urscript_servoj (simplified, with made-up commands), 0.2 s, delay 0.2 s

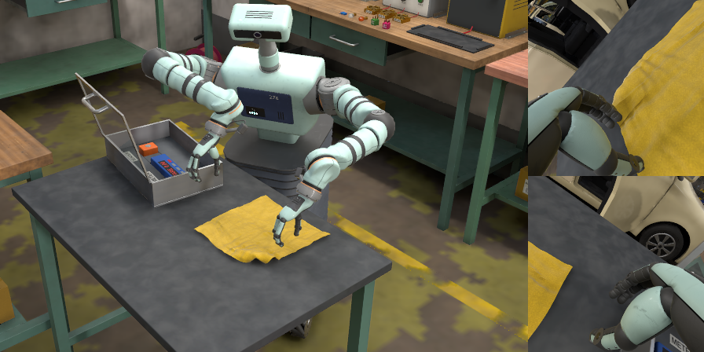R joints 133 38 -95 91 -132 102 -89, 610 -4 922, 9 17 -98, 79 -61 -3, 44, tips 13 12 105, 18 67 105, 4 70 105. L joints 102 66 -77 66 118 -60 10, 735 274 866, 2 -1 -100, -89 46 -2, 48, tips 13 -9 105, 18 -69 106, 4 -70 105. Torso joints 102. Base. Camera 2095 699 1865, -81 -29 -50, -35 94 1
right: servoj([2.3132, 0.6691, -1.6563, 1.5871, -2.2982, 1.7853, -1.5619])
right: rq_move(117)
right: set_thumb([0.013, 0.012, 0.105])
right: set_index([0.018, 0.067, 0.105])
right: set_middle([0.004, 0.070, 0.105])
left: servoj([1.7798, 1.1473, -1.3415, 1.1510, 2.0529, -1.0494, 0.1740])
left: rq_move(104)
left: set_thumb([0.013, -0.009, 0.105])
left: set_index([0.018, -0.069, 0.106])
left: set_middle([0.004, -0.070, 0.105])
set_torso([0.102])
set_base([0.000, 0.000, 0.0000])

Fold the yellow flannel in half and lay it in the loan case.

right: servoj([2.2819, 0.3321, -1.7276, 1.1919, -2.2596, 1.7358, -1.8048])
right: rq_move(105)
right: set_thumb([0.013, 0.009, 0.105])
right: set_index([0.018, 0.069, 0.105])
left: servoj([1.7813, 1.1473, -1.3420, 1.1523, 2.0525, -1.0504, 0.1761])
left: rq_move(103)
